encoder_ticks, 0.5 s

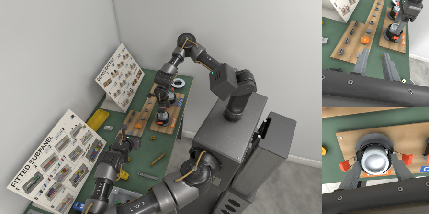R joints 107 15 -110 117 -69 7 166, 444 -109 64, 0 0 -100, 40 -92 0, 64. L joints 83 63 -84 136 -35 -5 -90, 449 145 160, 30 -78 -54, -93 -36 0, 30. Torso joints 707. Base. Camera 5 557 1024, 37 -55 -75, -84 -54 -2
3261,2223,798,3375,1262,2133,3941,64,2988,2762,1097,3591,1647,1996,1025,30,707,0,0,2048

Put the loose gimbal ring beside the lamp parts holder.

3261,2224,798,3377,1262,2133,3942,46,2988,2762,1097,3591,1647,1995,1025,30,707,0,0,2048
